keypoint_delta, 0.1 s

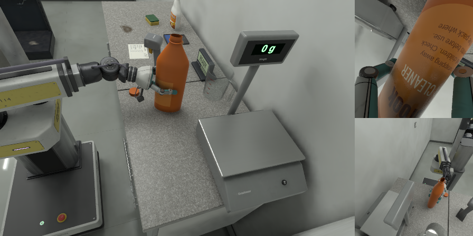R 44 529 615, 98 20 2, -3 1 100, 82, tips 0 -46 149, 45 28 146, -41 26 146. Camera 660, 9 77 63, 99 -12 0

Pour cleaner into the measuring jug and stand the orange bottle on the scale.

R500488500500500515501500485t500529492i489480497m509484499
